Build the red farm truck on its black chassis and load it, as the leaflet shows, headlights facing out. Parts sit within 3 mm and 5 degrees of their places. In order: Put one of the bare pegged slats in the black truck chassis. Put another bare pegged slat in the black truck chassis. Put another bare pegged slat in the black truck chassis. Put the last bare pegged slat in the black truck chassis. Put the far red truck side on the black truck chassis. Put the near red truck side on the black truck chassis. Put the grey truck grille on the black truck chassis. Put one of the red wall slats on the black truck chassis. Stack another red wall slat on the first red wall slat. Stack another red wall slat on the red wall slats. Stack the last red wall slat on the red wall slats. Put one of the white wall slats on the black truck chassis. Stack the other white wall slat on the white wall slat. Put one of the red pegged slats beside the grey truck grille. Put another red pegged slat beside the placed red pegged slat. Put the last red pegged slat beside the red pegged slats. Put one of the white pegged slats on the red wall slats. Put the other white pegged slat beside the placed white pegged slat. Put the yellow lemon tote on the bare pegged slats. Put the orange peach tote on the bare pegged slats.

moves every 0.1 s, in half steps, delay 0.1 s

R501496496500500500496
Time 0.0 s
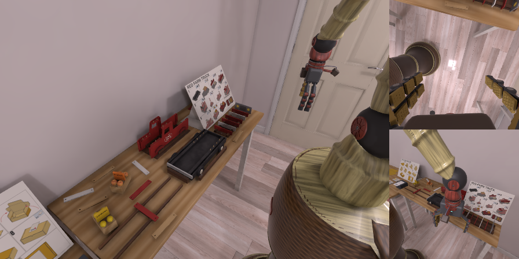C537 R631624470500600500532500595132e620479399

R490508503
R473526511500502500500
R450550520500506500500
R435564528502506501500
R428572529502506501500
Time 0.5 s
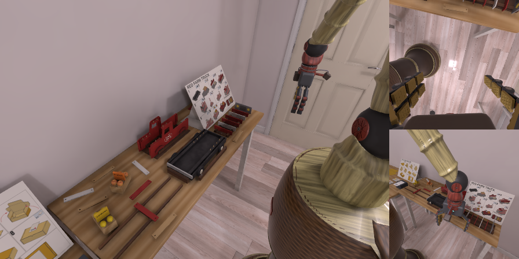C537 R623633474500600499535501594128e617484407

R426572529502506501500
R426572529502508501500
R428572529502508501500
R428574529501506503500
R427572531503506503500
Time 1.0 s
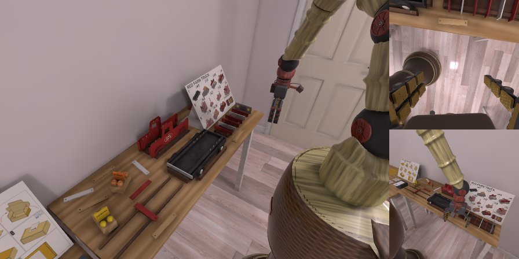C537 R604653483501600499541501591128e607498422

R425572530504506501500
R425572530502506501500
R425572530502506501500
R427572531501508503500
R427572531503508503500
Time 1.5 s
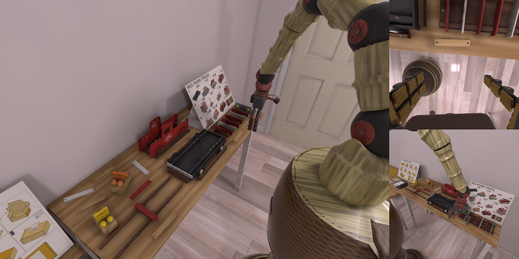C537 R583674492501600499548501588128e595515434

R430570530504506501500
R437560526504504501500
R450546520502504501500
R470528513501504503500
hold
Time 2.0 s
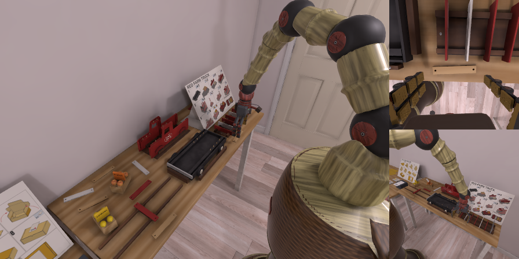C537 R570687497501600499551500586128e586531440

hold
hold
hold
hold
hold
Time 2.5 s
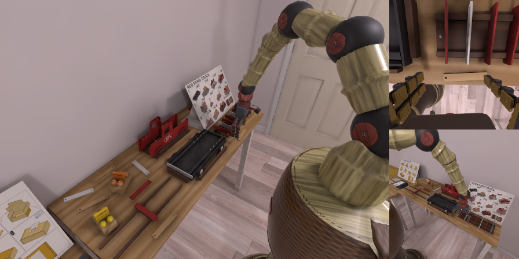C537 R570687497500600500551500586128e586531440

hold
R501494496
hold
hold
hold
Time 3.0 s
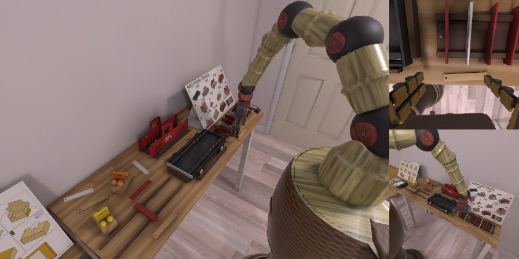C537 R570687497500600500551500586128e586530440

R517510511
R532524522500498500500
R537532522
R526528516
R512526507
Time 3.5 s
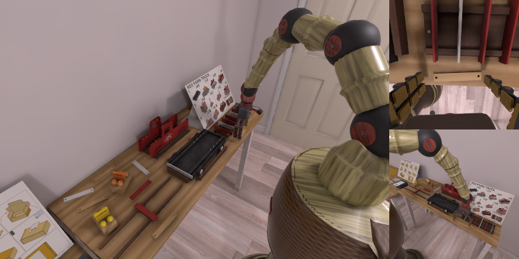C537 R576693502500600499550501586128e590537444

R504524499503500499500
R501516496
hold
hold
hold
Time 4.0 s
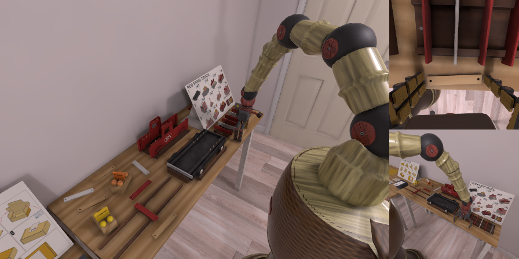C537 R576697502500600500550500586128e589540444

hold
hold
R501496496500500500482
hold
hold
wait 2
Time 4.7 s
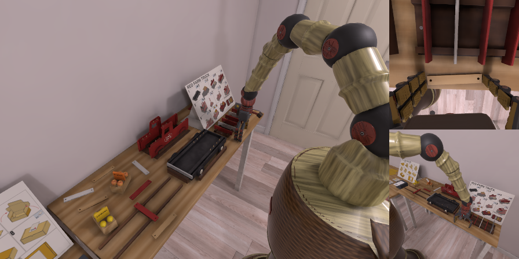C537 R576696502500600500550500586118e589540444

R501496498
hold
hold
R501492498
R498476495500502500500
R491458490500506500500
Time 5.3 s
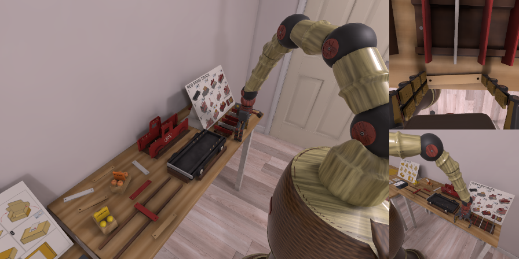C537 R576696502500600500550500586118e589539444

R475448480502518501500
R461450471500530500500
R453452466500538500500
R450456467498538499500
R449462465497538501500
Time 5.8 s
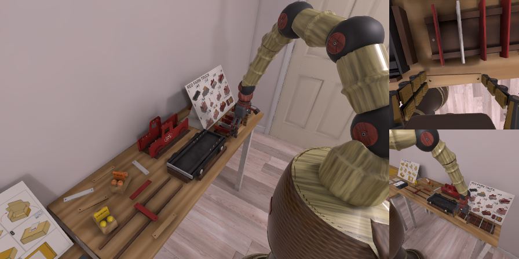C537 R568685497501600501568499573118e584528438

R449468465499540502500
R450476461499540502500
R448482462500540500500
R450488463498540499500
R447490464499540502500
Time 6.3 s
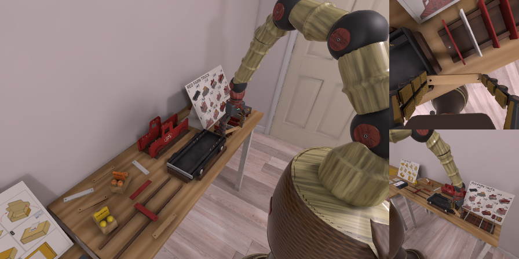C537 R554679488501600500589499545118e576522432

R447494464499540502500
R448494462499540502500
R448496462500540500500
R450496463500540500500
R450496463500540500500
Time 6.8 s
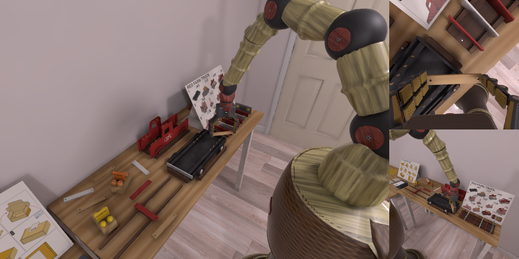C537 R541678479501600500599499510118e567521427

R449494465499540502500
R449494465499540502500
R450494463499540502500
R448496462499540502500
R448496462500540500500
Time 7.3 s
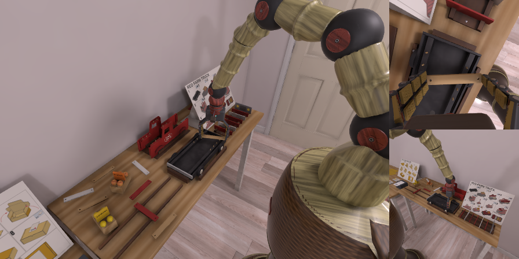C537 R528678470500600500597500474118e559520422

R450496463500540500500
R451496465499536502500
R461502473499528502500
R475508480499520502500
R489506490
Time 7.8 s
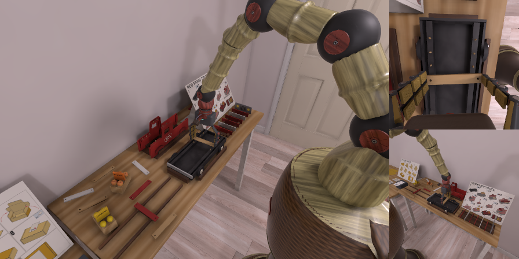C537 R515679462500600499584499445118e552522418

R498500495500504500500
hold
hold
hold
hold
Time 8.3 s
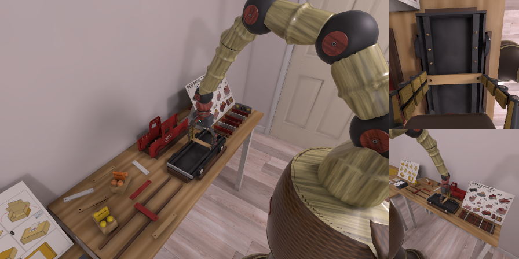C537 R515680462501600499583499444118e552522418

hold
R503496497
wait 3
R501508498
R500520500502502501500
R502526501
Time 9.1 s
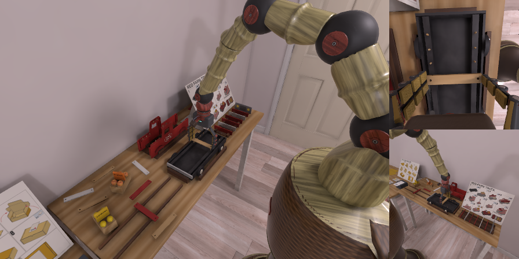C537 R515681462501600499583499444118e551524418

R500518500
R501508498
hold
hold
hold
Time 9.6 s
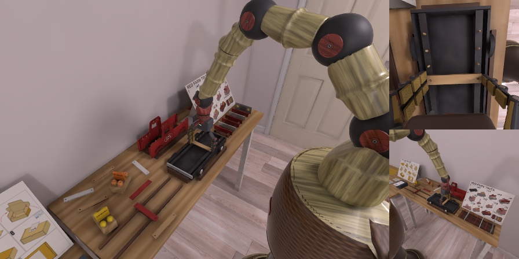C537 R515685462500600500582500443118e551526419

hold
R503496499500500500510
R503496499500500500508
hold
R501496496
hold
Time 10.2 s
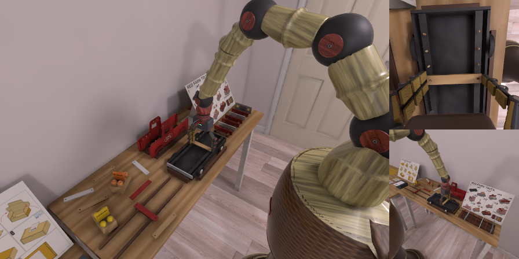C537 R515685462500600500582500443126e551526419

hold
R501488498
R501472498
R501460498
R501460496
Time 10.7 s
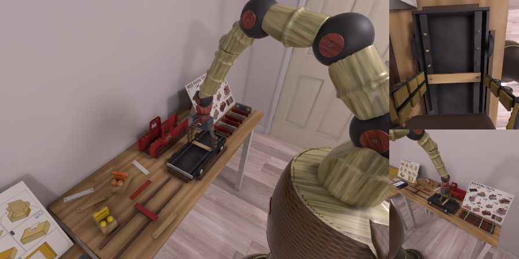C537 R515682462500600500582500443126e552523418

R503470497
R503484497
hold
hold
R497486478500490500506
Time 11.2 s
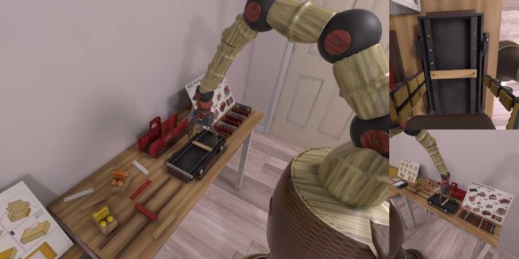C537 R515677462500600500582500443126e552520417

R494474451500478500500
R492460427500468500500
R493456414500464500500
R491454412500460500500
R490456411500460500500
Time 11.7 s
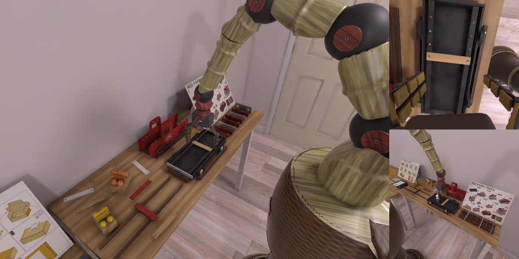C537 R513670448500600501593500463126e552510406

R490458411498460499500
R490456411498460499500
R491456412498460499500
R492454410498460499500
R492456410498460499500
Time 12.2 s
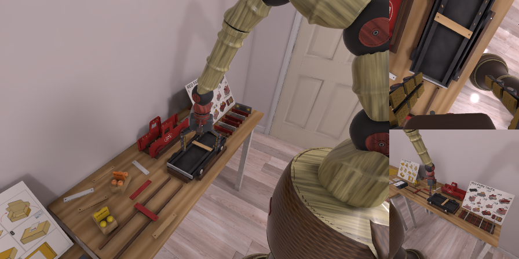C537 R510659424500600501600500502132e552498391

R492456410498460499500
R491456412498460499500
R490454411498460499500
R490454411498460499500
R491456412498462499500
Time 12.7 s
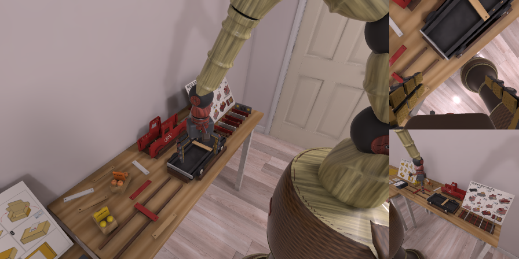C537 R508649403500600501594500533132e555488375

R491456414498462499500
R491454414498460499500
R491454414496460499500
R491456412496460499500
R490458416497460501500
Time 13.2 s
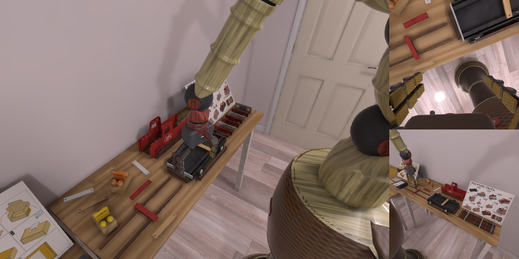C537 R506638381500600501577499564132e560480361

R492458421497462501500
R494464434498470499500
R495470449498478499500
R498484471496486499500
R500492489
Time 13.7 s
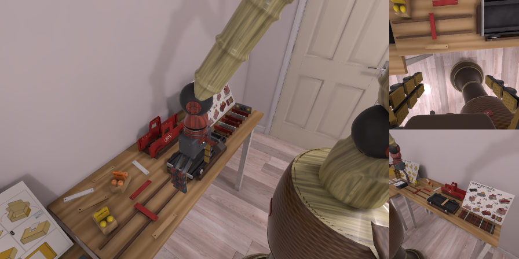C537 R503630364500600501557499582132e565476353

hold
hold
hold
hold
R504496501
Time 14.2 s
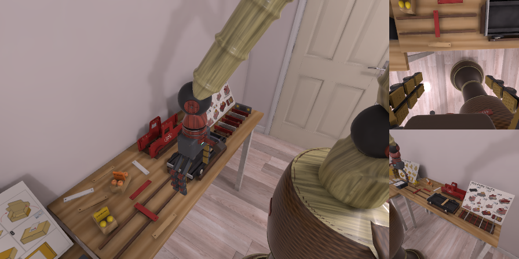C537 R503630364500600500556500583132e565476353

R505496504
hold
hold
hold
hold
